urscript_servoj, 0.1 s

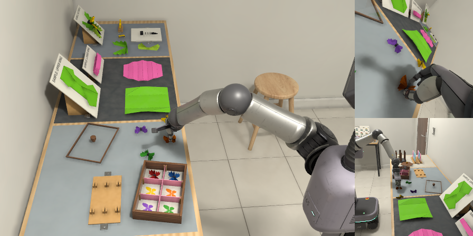R joints 122 9 -36 88 -25 -21 85, 470 -493 23, 0 -2 -100, 6 -100 2, 11, tips 13 23 104, 13 56 105, 6 37 62, -8 34 55. Torso joints 672. Base. Camera 581 590 982, -10 -78 -62, -99 10 3
servoj([2.1328, 0.1545, -0.6218, 1.5318, -0.4333, -0.3659, 1.4865])
rq_move(221)
set_thumb([0.013, 0.023, 0.104])
set_index([0.013, 0.056, 0.105])
set_middle([0.006, 0.037, 0.062])
set_ring([-0.008, 0.034, 0.055])
set_torso([0.672])
set_base([0.000, 0.000, 0.0000])

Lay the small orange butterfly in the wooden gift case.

servoj([2.1119, 0.1527, -0.6218, 1.5293, -0.4284, -0.3519, 1.4964])
set_middle([0.005, 0.036, 0.062])
